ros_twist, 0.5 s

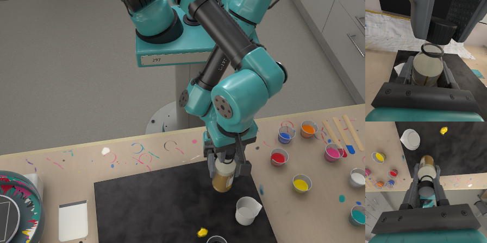R 736 -6 267, 0 1 -100, 22 -97 -1, 33. L 741 -9 185, 100 -5 -7, -5 -100 1, 50. Camera 1159 -149 957, -60 5 -80, 9 100 0

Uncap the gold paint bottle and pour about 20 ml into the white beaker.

right_twist: {linear: {x: 0.004, y: -0.077, z: 0.038}, angular: {x: 0.00, y: 0.00, z: 0.00}}
right_gripper: {position: 0.026}
left_twist: {linear: {x: 0.002, y: 0.011, z: -0.005}, angular: {x: 0.11, y: 0.07, z: 0.00}}
left_gripper: {position: 0.044}
